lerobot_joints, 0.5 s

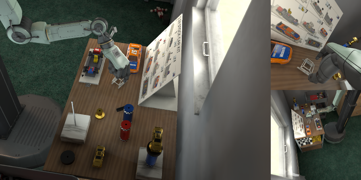R joints -15 6 95 -28 -77 41, 597 52 847, -5 -8 -100, 89 -47 0, 43, tips 19 14 149, 19 99 150, 8 53 89, -13 49 80. Torso joints 734. Camera 760 -844 1850, -5 63 -77, 98 18 9
{"j1.pos": -15.0, "j2.pos": 6.3, "j3.pos": 95.0, "j4.pos": -28.0, "j5.pos": -76.9, "j6.pos": 41.4, "grip.pos": 37, "thumb_x.pos": 19.0, "thumb_y.pos": 13.7, "thumb_z.pos": 148.7, "index_x.pos": 19.5, "index_y.pos": 98.7, "index_z.pos": 150.2, "middle_x.pos": 8.0, "middle_y.pos": 52.5, "middle_z.pos": 89.3, "ring_x.pos": -13.4, "ring_y.pos": 48.6, "ring_z.pos": 79.7, "t1.pos": 733.9}

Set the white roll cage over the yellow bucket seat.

{"j1.pos": -15.8, "j2.pos": 6.9, "j3.pos": 91.7, "j4.pos": -28.8, "j5.pos": -74.8, "j6.pos": 43.7, "grip.pos": 33, "thumb_x.pos": 19.0, "thumb_y.pos": 17.7, "thumb_z.pos": 148.7, "index_x.pos": 19.5, "index_y.pos": 96.7, "index_z.pos": 150.2, "middle_x.pos": 8.0, "middle_y.pos": 52.5, "middle_z.pos": 89.3, "ring_x.pos": -13.4, "ring_y.pos": 48.6, "ring_z.pos": 79.8, "t1.pos": 733.9}
